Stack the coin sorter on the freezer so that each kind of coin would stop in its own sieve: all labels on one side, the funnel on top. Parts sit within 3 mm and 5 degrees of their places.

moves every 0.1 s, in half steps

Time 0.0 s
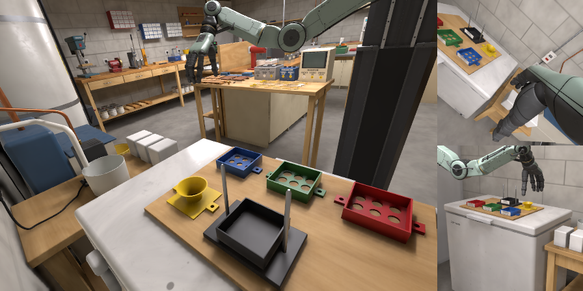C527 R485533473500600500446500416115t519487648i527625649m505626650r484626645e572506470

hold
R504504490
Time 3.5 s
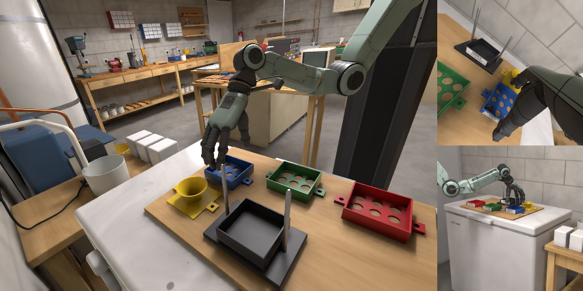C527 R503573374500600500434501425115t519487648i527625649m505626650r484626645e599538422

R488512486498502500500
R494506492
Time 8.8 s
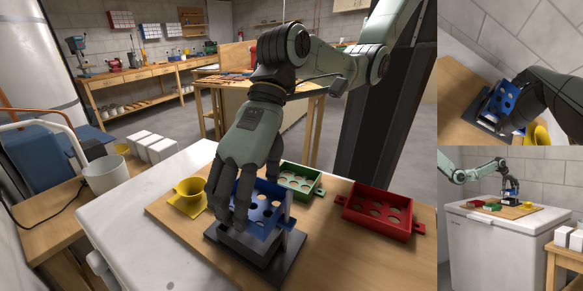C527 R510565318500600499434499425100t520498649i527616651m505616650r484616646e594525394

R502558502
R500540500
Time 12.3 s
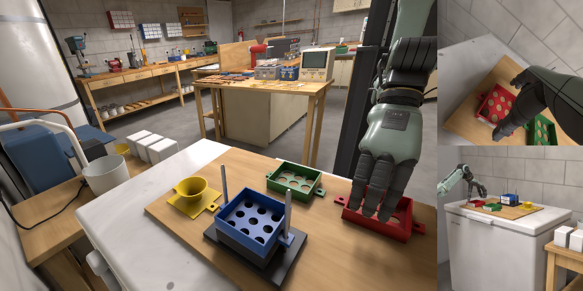C527 R574574328499600500434499425115t520487648i528623650m505625650r484626646e638552417

hold
hold
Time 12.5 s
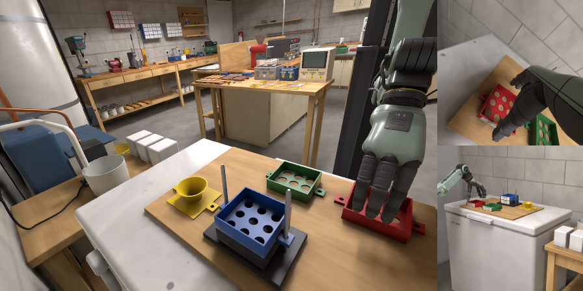C527 R576575327499600500434499425115t520487648i528623650m505625650r484626645e638552417

hold
R500512500
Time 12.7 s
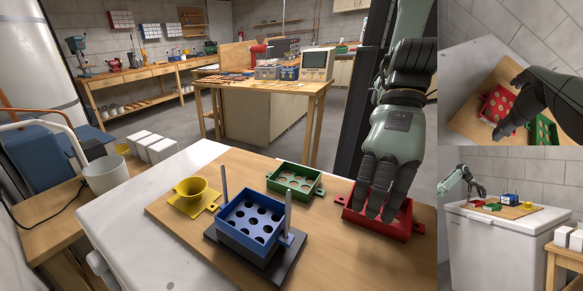C527 R575575327500600499434499424115t520487648i528623650m505625650r484626645e638552417

R500524500
R500534500
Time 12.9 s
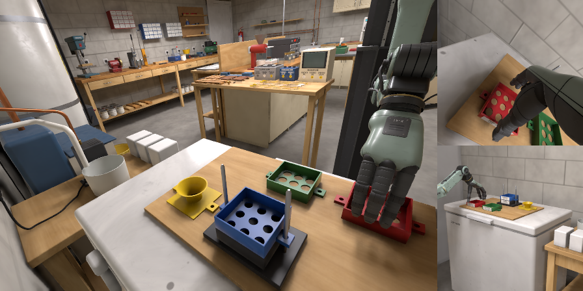C527 R575578327500600500435499424115t520487648i528623650m505625650r484626645e639552418

R500538500t500501500i500499500m500499500r500498500
R500532502t500505501i500495500m500495500r500495500
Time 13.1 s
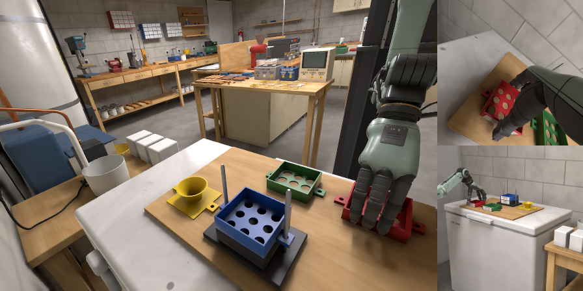C527 R575581327500600500435500424115t520488648i527622650m505625650r484626646e639552419

R500520500t499506501i500497500
R500508500500500500500t499507501i500505499m500495500r500495500
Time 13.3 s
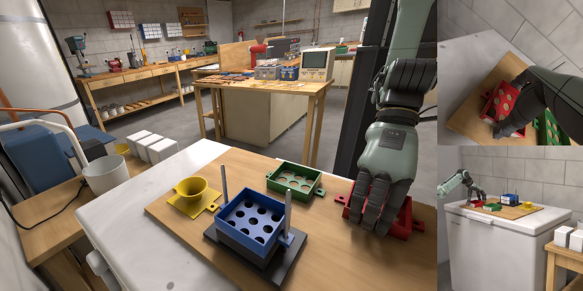C527 R575583327500600499434499424110t520490648i527616652m505621650r484621645e640553420

Rt500503501m500495500r500495500
Rm500494500r500494500
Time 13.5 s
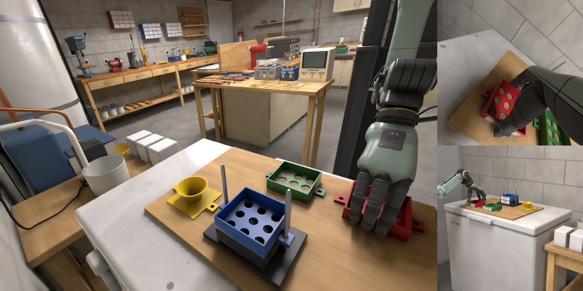C527 R576584327500600500435500424108t519492649i527621651m505617650r484618645e640553420

Rm500492500r500493500
Rt500501500m500495500
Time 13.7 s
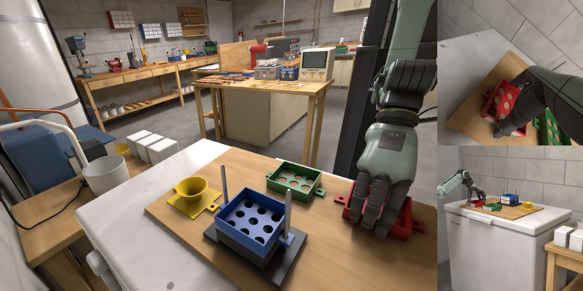C527 R575584327500600500435500424108t520491648i527621650m505615650r484615645e640553420

Rt500505501i500501500m500501500r499500500
Rt500514503i500496501m500499500r499500500
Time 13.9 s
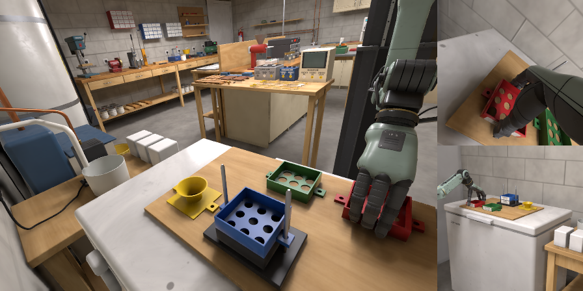C527 R575584327500600500435500424107t520492649i527621650m505615650r484615645e640553420

Rt500522503i500491502m500496500r500499500
Rt499521503i500490502m500493500r501496501
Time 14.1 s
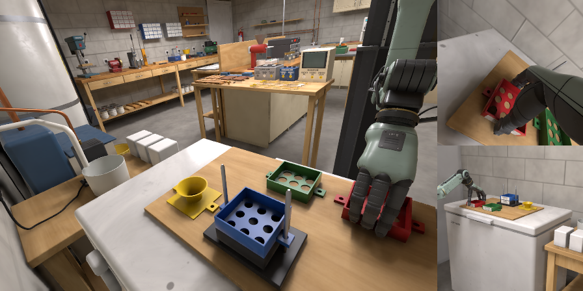C527 R575584327500600500435500424102t521496650i527619651m505616650r483616645e640553420

R500498498t499519502m500491500r501495501
R500492500t498518502
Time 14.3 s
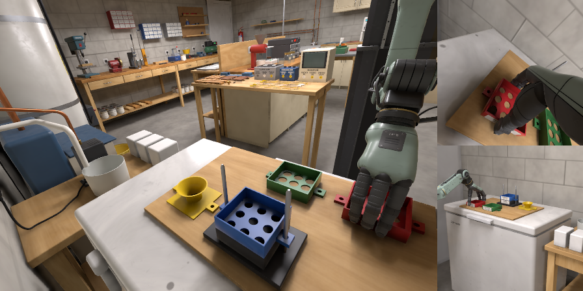C527 R575584327500600500435500424101t521496650i527618651m505615650r484616646e640553420

R498476500
R494458498i500494502
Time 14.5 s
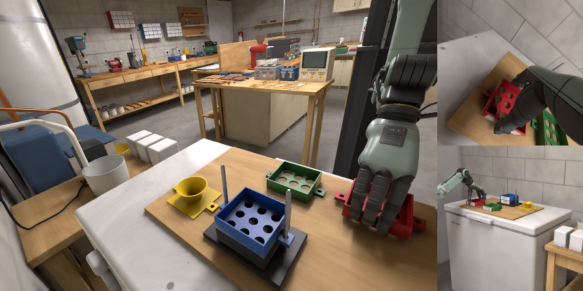C527 R575580327500600500434500424101t520496650i527618651m505615650r484616646e639552419

R474438497
R452426493
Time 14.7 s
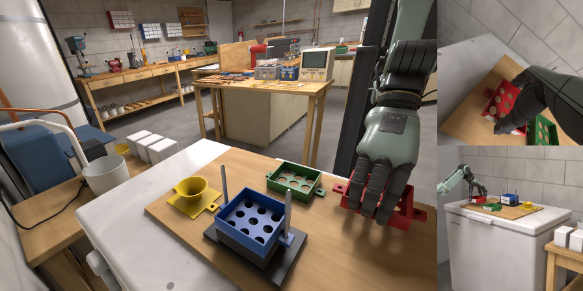C527 R572573327500600500435499424102t520496650i527619651m505615650r484616646e637552416

R430424490
R416432488
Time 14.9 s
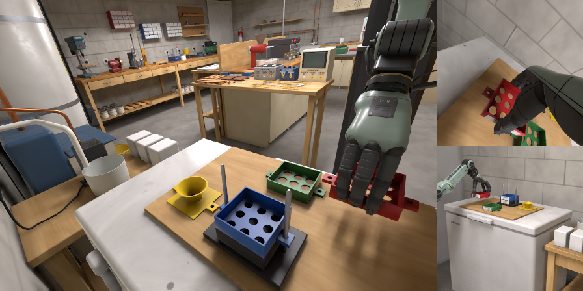C527 R566567326500600500435500424102t520496650i527619651m505615650r484616646e631549411

R412436488
R412434490
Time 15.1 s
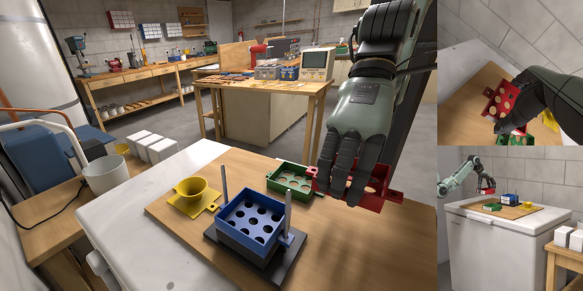C527 R553558324500600500435500424102t520496650i527619651m505615650r484616646e623545405

R414434490t497518502i499491502m501491500
R414434488
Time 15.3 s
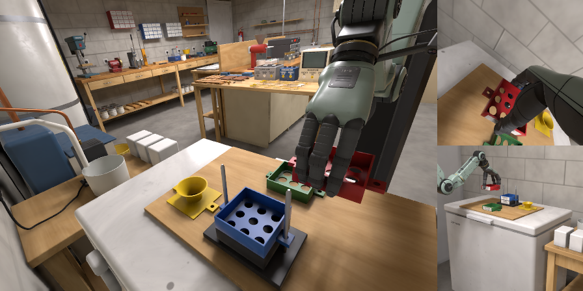C527 R546553323500600500435500424102t520496650i527619651m505615650r484616646e615540400

R412436488
R410440488
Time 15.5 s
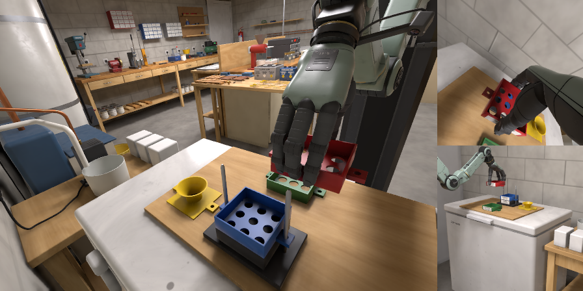C527 R534544321500600500435500424102t519496650i527619651m505615650r484616646e606534396

R406458488
R404476486
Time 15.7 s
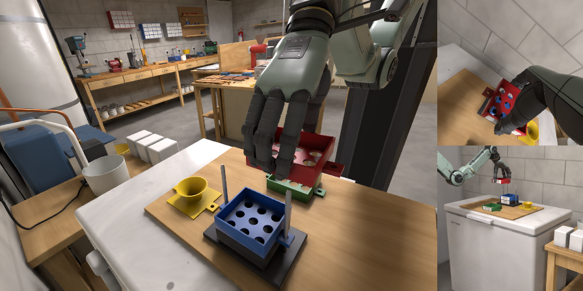C527 R523540320501600500435501424102t519496650i527619651m505615650r484616646e598528393

R414494488
R430508492500500502500
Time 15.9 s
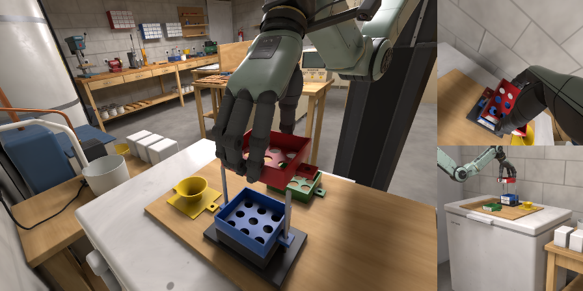C527 R516539319501600500435501424102t519496650i527619651m505615650r484616646e592522391

R458516495
R482518496
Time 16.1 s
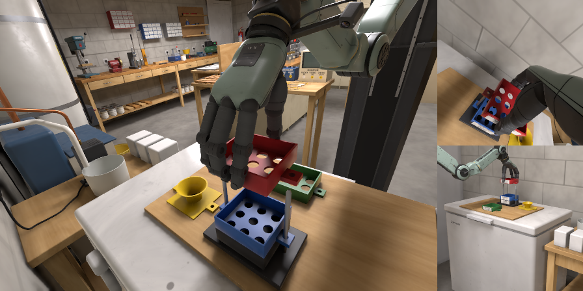C527 R510541318501600501435501424102t519496650i527619651m505615650r484616646e589519390

R496516498
R502510500
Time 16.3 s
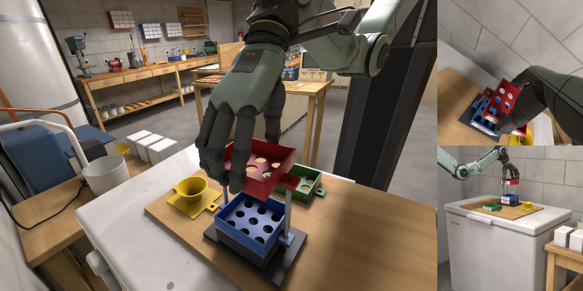C527 R510543318500600501435501424102t519496650i527619651m505615650r484616646e589519391

R502506500
hold
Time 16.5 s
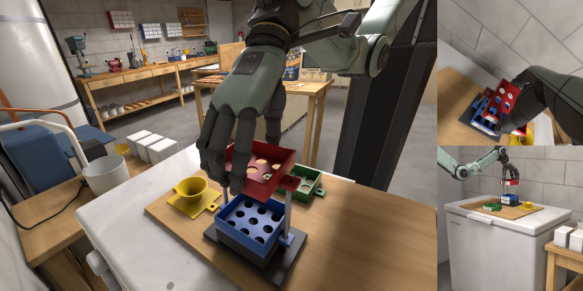C527 R510544318500600500435500424102t519496650i527619651m505615650r484616646e590519391

hold
hold
R500500500498502500500
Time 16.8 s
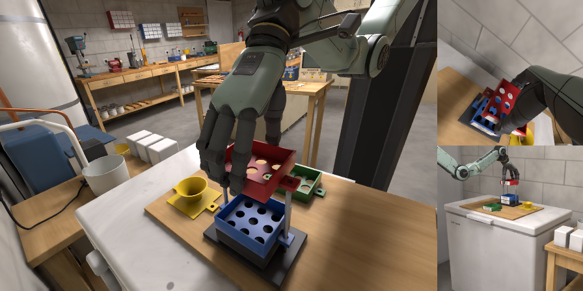C527 R510544318500600500435500424102t519496650i527619651m505615650r484616646e590519391

R500500500496502500500
R500506500496502500500
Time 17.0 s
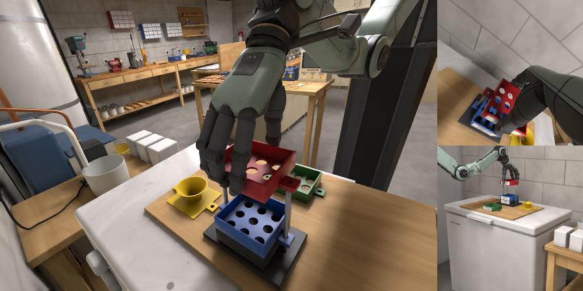C527 R510544318500600499434499425102t519496650i527619651m505615650r484616646e590520391

R500512500498502500500
R502516500
